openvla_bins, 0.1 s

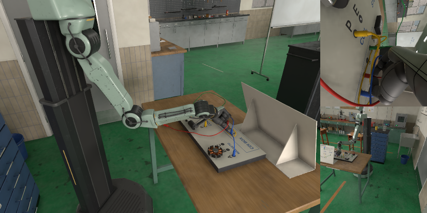R 380 109 1104, 75 64 20, 19 -49 85, 0, tips 20 46 128, 24 69 131, 8 54 76, -13 52 67. Base. Camera 700, -5 -88 -48

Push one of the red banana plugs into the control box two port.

128 128 128 128 128 128 0 128 128 128 128 128 128 128 128 128 128 128 128 128 128 128
